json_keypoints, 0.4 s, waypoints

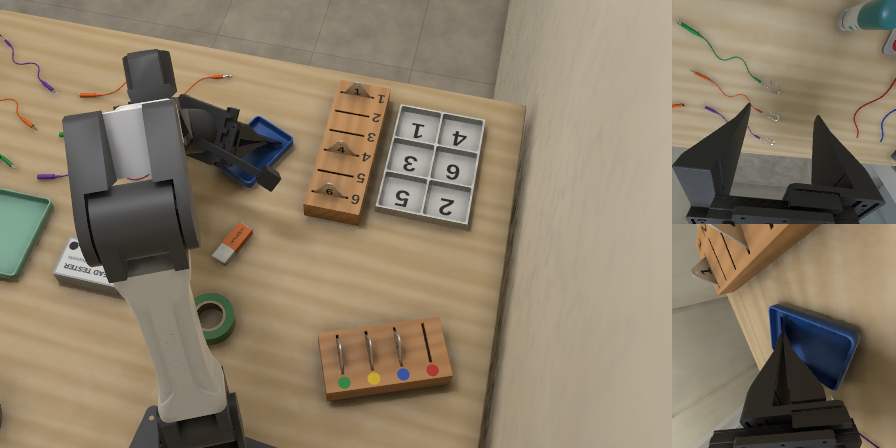R 478 -194 30, 66 -21 -72, -73 5 -68, 1. L 397 296 113, -1 -2 -100, 0 100 -2, 75. Camera -87 -493 890, 47 16 -87, 32 -95 0
{"right": {"points": [398.8, -168.2, 116.0, 485.7, -194.4, 36.8, 470.3, -193.3, 22.5]}, "left": {"points": [397.6, 299.0, 232.9, 396.9, 343.5, 111.8, 396.6, 248.5, 114.2]}}

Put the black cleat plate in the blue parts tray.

{"right": {"points": [397.5, -168.7, 111.5, 489.1, -196.0, 36.7, 462.3, -194.1, 12.1]}, "left": {"points": [397.6, 298.9, 232.9, 396.9, 343.4, 111.7, 396.6, 248.4, 114.1]}}
